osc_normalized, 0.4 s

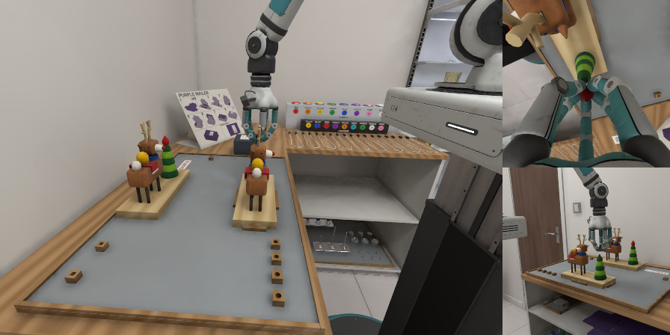R 454 -239 1057, 0 0 -100, 23 -97 0, 16, tips 0 -15 147, 15 -5 147, 9 14 147, -10 13 146, -15 -4 146. Base. Camera 441 468 1249, 4 -92 -39, -100 -6 3

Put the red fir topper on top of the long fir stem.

[-0.017, 0.015, -0.034, 0.000, 0.000, 0.000, 0.99, -0.006, 0.006, -0.005, 0.000, 0.000, 0.000, 0.000, 0.000, 0.000, 0.000, 0.000, 0.000, 0.000, 0.000, 0.000, 0.000, 0.000, 0.000]
